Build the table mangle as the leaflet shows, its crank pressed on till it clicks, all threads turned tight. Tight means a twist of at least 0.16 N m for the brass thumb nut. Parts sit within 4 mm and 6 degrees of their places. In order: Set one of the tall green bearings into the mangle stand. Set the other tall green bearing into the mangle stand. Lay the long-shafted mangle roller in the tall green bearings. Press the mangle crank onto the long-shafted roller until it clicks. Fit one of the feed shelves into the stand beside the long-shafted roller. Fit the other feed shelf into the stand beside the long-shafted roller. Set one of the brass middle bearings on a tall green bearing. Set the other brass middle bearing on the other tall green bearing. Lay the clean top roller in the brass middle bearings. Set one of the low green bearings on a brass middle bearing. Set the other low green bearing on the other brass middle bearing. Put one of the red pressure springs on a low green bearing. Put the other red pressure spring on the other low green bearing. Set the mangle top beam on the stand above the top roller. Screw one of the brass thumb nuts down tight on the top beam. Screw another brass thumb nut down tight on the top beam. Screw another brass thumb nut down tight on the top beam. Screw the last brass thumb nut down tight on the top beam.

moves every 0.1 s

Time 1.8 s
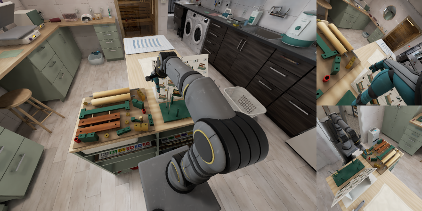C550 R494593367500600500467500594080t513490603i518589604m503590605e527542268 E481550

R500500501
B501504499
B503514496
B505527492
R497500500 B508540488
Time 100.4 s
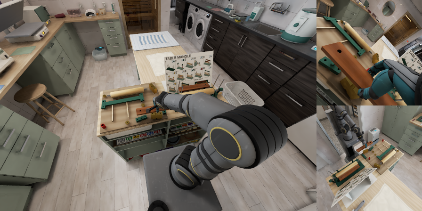C552 R498632351499600500476500597040t513513605i517566605m504566605e534541268 E487552

R565486499
R565486499
R565486499e544515475
R565486499e542519475
R565486501500501499500e537521477
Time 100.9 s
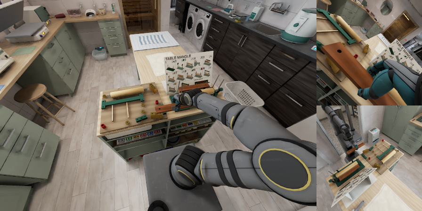C552 R527626350499600500475500597040t513513605i517566605m504566605e554547257 E487552

R565488505e531520484
R565491511
R562496521
R559502531
R552508540
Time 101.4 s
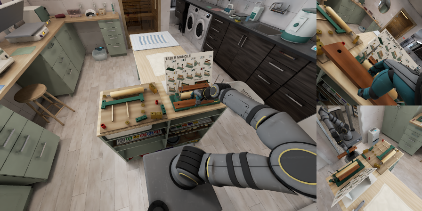C552 R553623356499600500476500597040t513513605i517566605m504566605e567555256 E487552

R547512547500501499500e525515544
R542514551
R538516552
R531518545
R523518535
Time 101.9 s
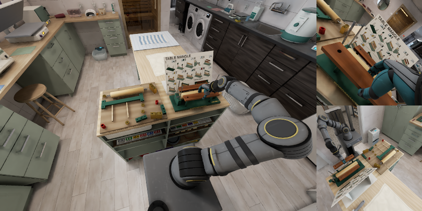C552 R572632378499600499476500597040t513513605i517566605m504566605e578564276 E487552

R514513521
R506507511
hold
hold
hold
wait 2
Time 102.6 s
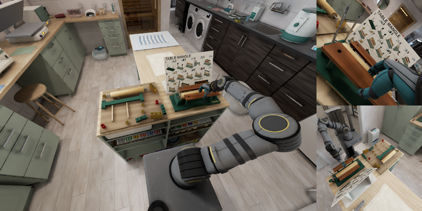C552 R575635382500600500477500597040t513513605i517566605m504566605e580568281 E487552

R499499500
hold
hold
Rt500522495i500487498
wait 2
R499501501
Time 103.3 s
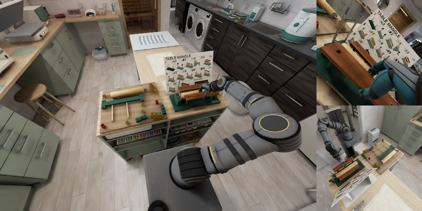C552 R575634382500600500477500597040t512513605i518566605m504566605e580568281 E487552

R499503501
R499505501
R499506501
R499506501500499500500
R499506501
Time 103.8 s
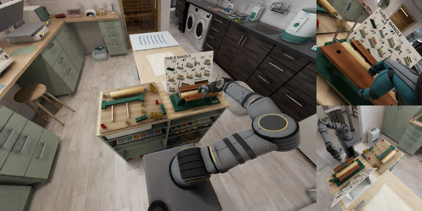C552 R574637382499600500476500597040t511513605i518566605m504566605e581568282 E487552

R500505500
R500506500
R500506500
R499506500
R500499500t503521495
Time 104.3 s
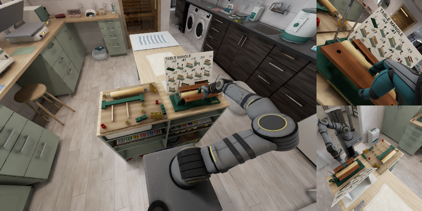C552 R575639382500600500476499597040t511513604i518566605m504566605e581569283 E487552

hold
hold
hold
hold
hold
R499499501
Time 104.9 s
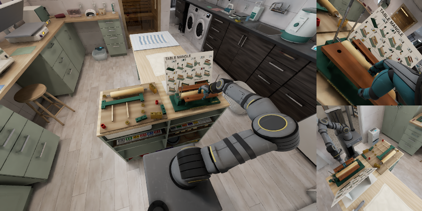C552 R575638382500600500476500597040t513513604i518566605m504566605e581569282 E487552

R499498501499501500500
R500497501499502500500
R500500500
R500502500
R499504500
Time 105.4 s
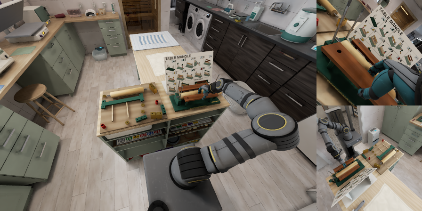C552 R575639382499600499478501598040t513513604i518566605m504566605e580569283 E487552

R499505501
R500505501
R500505500
R500505500
R499505500
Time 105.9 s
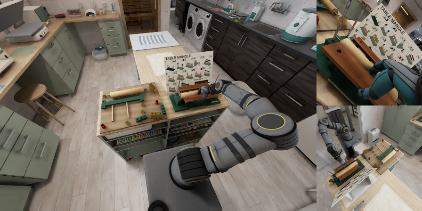C552 R575641382499600499478501597040t513513604i518566605m504566605e581569283 E487552

hold
hold
R500499501
hold
hold
hold
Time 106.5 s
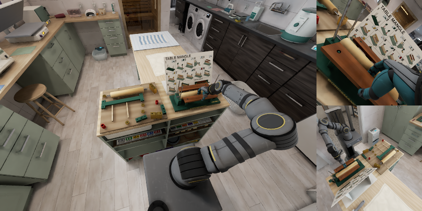C552 R575641382499600499478501597040t513513604i518566605m504566605e581570283 E487552

R500500500
hold
Rt501514498i500491499m500494499
Rt500503500i500498500m500499500
Rt500499500i500501500m500501500
Rt500499500i500502500m500502500
Rt500499500i500502500m500502500
Rt500498500i500503500m500503500
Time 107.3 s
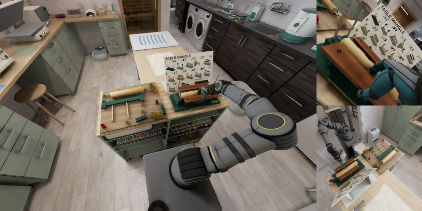C552 R575641382499600499478501597045t512510604i518568606m504568605e581570283 E487552

Rt500495500i500504500m500505500
Rt500496500m500506500
Rm500506500
hold
Rt501500500m499505500
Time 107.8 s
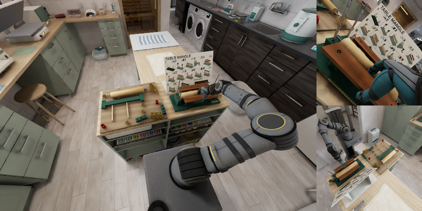C552 R575641382499600499478500598052t512506604i518572606m504572605e581569283 E487552

R499501500
R499497499t500501500m499505500
R500485495500500501500m500505500
R499474486501501505500
R494471466502504513500m500498500
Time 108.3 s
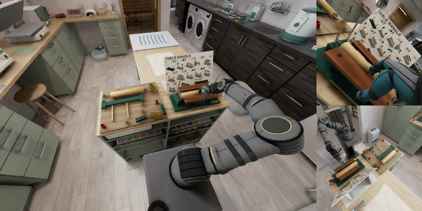C552 R574635378496600500479499598054t513507604i518572606m503577605e581568280 E487552

R483477451503506522500m500496500
R463487451502506527500m500495500
R446497462501505529500
R435506477497504530500
R431513487494503531500
